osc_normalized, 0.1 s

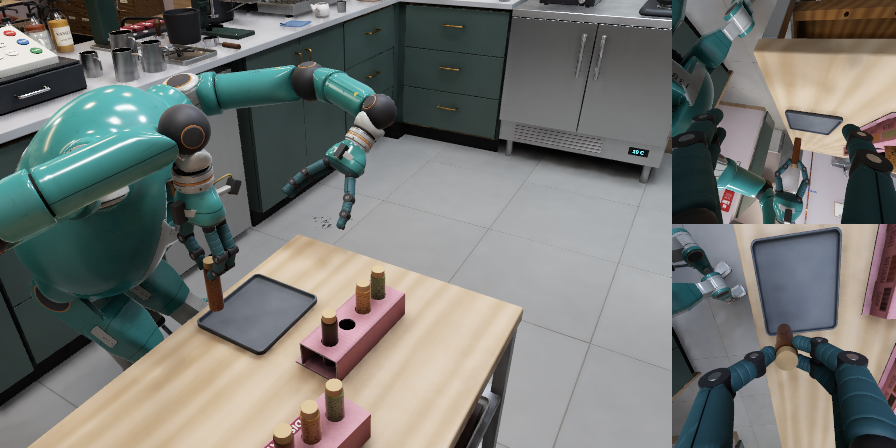R 353 -378 973, 0 0 -100, 87 -48 0, 16, tips 0 -16 144, 12 17 146, -12 17 145. L 482 -101 937, -51 -53 -67, 81 -57 -17, 126, tips 0 75 145, 12 -74 147, -12 -74 147. Base. Camera 671 -1083 1491, -13 85 -52, 99 13 -3

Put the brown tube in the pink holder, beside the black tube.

[0.109, -0.003, 0.059, 0.000, 0.000, 0.000, 0.98, 0.000, 0.000, 0.000, 0.000, 0.000, 0.000, 0.000, 0.007, 0.000, 0.000, 0.000, 0.000, 0.000, 0.000, 0.000, -1.00, 0.000, 0.000, 0.000, 0.000, 0.000, 0.000, 0.000, 0.000, 0.000, 0.000, 0.000, 0.000]
